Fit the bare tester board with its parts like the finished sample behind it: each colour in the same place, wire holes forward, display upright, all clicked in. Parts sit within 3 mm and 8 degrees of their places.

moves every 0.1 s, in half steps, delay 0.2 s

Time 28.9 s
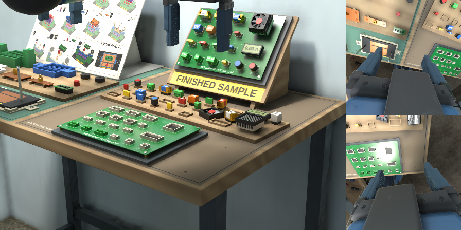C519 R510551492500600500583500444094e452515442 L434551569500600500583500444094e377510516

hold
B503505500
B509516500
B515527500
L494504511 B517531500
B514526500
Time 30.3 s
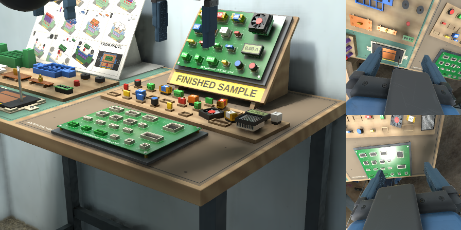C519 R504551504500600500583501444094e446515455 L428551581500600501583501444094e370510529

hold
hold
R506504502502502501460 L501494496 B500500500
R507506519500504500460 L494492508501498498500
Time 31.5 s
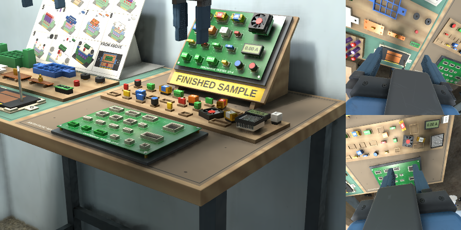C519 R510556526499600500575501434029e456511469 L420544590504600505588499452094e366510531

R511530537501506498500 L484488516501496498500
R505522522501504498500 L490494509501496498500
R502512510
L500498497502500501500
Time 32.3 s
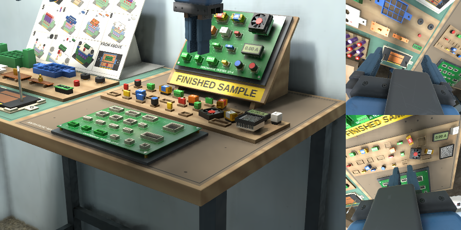C519 R513563535500600501572500430019e460508475 L416542593505600507590498456094e365510531

R500522500e502522501 L499522502e500524500
R500536500e500536500 L500538500e500536500
R500548500e500540500 L501548498e498542499
R500550500e500540500 L501550498e497542497
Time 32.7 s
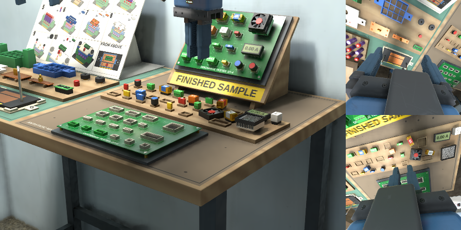C519 R513569535500600501572500430019e460512475 L416548594505600507590498456094e365515531

R498542499e500540500 L500542500e498540499
R500538500e500540500 L497538500e500540500
R500538500e502540501 L498538499e500540500
R500536500e502540501 L500538500e500540500
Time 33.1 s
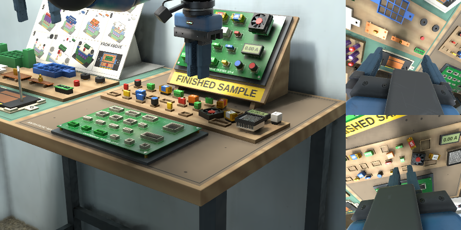C519 R513580535500600501572500430019e460521475 L416558594505600507590498456094e365524531

R500538500e500540500 L500538500e502540501
R500534500e500540500 L500534500e502540501
R498522499e500534500 L500520500e502534504
L500506500
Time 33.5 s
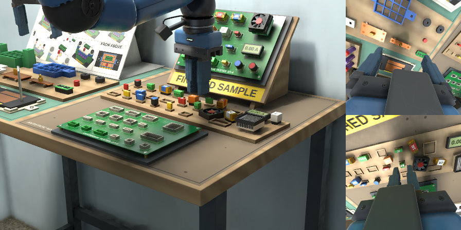C519 R513587535500600501572500430019e460530475 L416566594505600507590498456094e365533531

hold
hold
hold
hold
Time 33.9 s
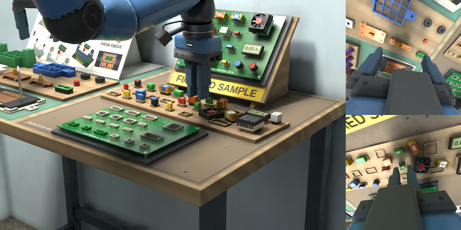C519 R512588535500600501572500430019e460532475 L416566594505600507590498456094e365535531

R500510503499498502500
R499520504499494502500
R497524503
R499522502500498500500
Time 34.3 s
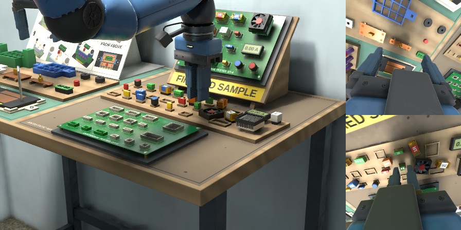C519 R512590536499600500573500432019e460532475 L416567594505600507590498456094e365535531

R500514500
hold
hold
R500498500500500500481
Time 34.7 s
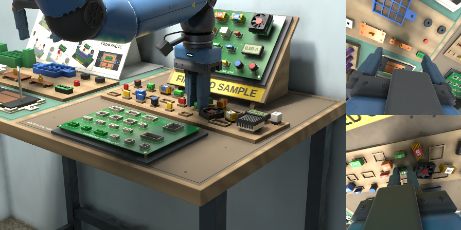C519 R512593536499600500574500432019e460532476 L416567594505600507590498456094e365535531

hold
R500500500
hold
hold
hold
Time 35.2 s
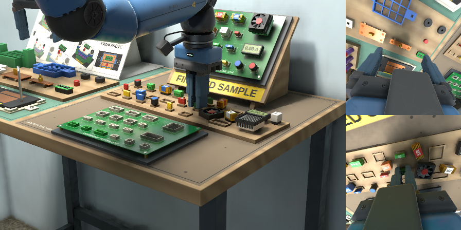C519 R512593536499600500574500432011e460532476 L416567594505600507590498456094e365535531

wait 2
R500482500
R498466499
R488470493
R473484483
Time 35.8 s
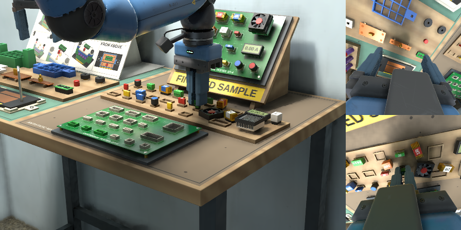C519 R512588536500600500574500432011e460532476 L416567594505600507590498456094e365535531

R452494470500498500500
R437498460
R428500456500498500500
R423500455
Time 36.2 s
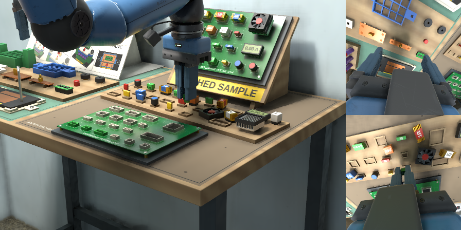C519 R503587530500600500574500433011e452536468 L416567594505600507590498456094e365535531

R422502453499498502500
R422502453499496502500
R422500453
R423500452500498500500
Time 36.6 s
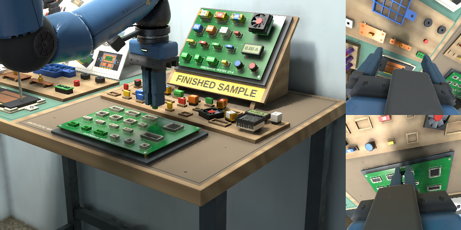C519 R483587518500600500576500435011e440541455 L416567594505600507590498456094e365535531

R423500452
R425500453499498502500
R429500457499496502500
R437502463
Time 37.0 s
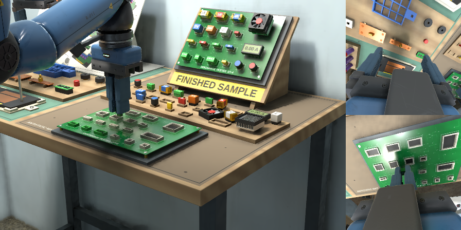C519 R468587509500600500577500436011e431541440 L416567594505600507590498456094e365535531

R455504473
R473504483
R488502493
hold
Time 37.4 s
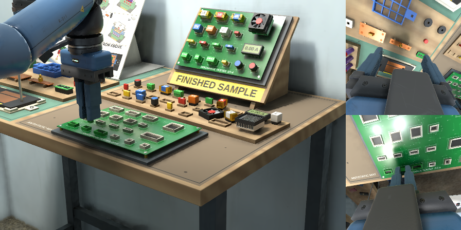C519 R457588503500600500577500437011e427540430 L416566594505600507590498456094e365535531

R500500500
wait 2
R497504503
R496508505500498500500
R497510503
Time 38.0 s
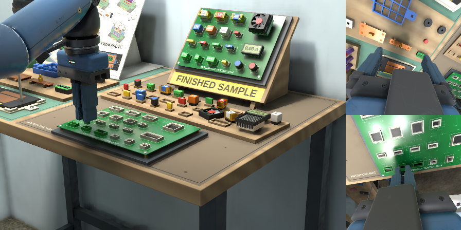C519 R457588503500600500577500437011e427540430 L416567594505600507590498456094e365535531

R500510500
R498512499
R498514499
hold
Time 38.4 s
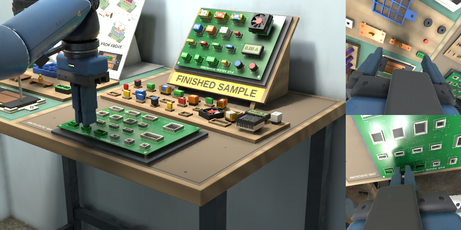C519 R457590503500600499578500437011e427540429 L416567594505600507590498456094e365535531

hold
hold
R500502500
R500498500
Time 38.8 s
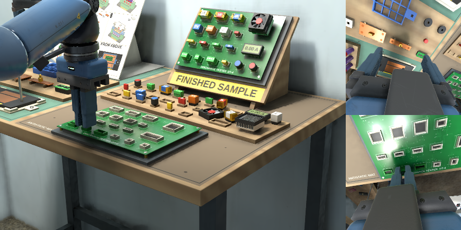C519 R456591503500600500578500437011e427540429 L416566594505600507590498456094e365535531

hold
hold
hold
hold
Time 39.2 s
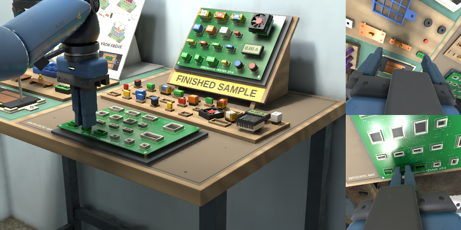C519 R456591503500600500578500437011e427540429 L416567594505600507590498456094e365535531

hold
R500498500500500500514
R500498500500500500508
hold
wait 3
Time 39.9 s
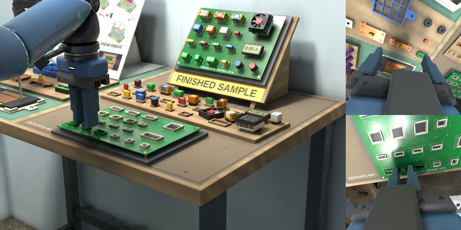C519 R456591503500600500578500437019e427540429 L416567594505600507590498456094e365535531

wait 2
R500484500
R500472503500500500505
R504480514
R510494529
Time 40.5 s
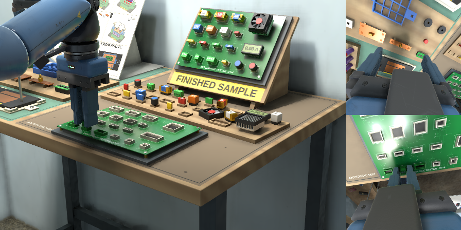C519 R457588503500600500578500437019e427540430 L416567594505600507590498456094e365535531

R520498551
R528500570500502500500
R533500582
R534498588
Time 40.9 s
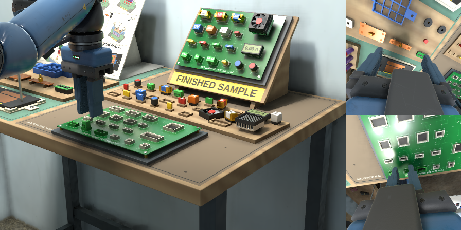C519 R460587512500600500578500437024e432541441 L416566594505600507590498456094e365535531

R534498588500502500500
R533498585
R533498585
R533498585503502500500
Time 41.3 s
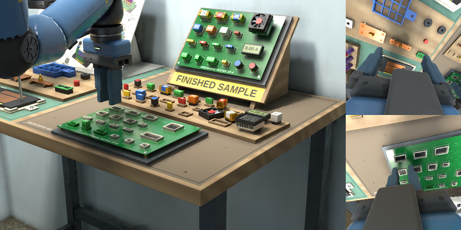C519 R467587531499600499577500436024e440540460 L416567594505600507590498456094e365535531

R534498588
R534498588
R535498586500502500500
R533500585
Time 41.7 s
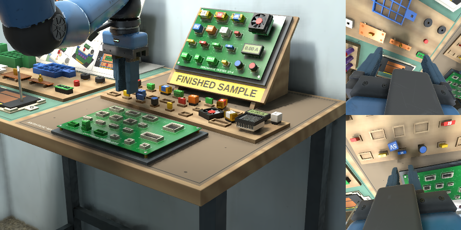C519 R475587550499600500576500435024e447534479 L416567594505600507590498456094e365535531

R530498580
R526498569
R519502549
R511504530501502498500
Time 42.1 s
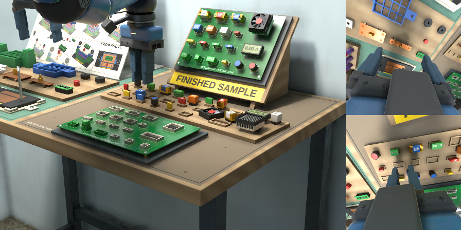C519 R483587570499600499576500434024e454522497 L416567594505600507590498456094e365535531

R506502515
R502500504
hold
hold
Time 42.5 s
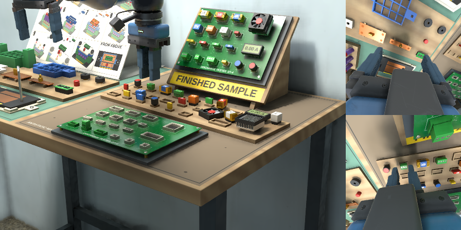C519 R485587575500600499575500434024e456518501 L416567594505600507590498456094e365535531

R500510497500502500500
R503520497500504500500
R503524497
R501522498
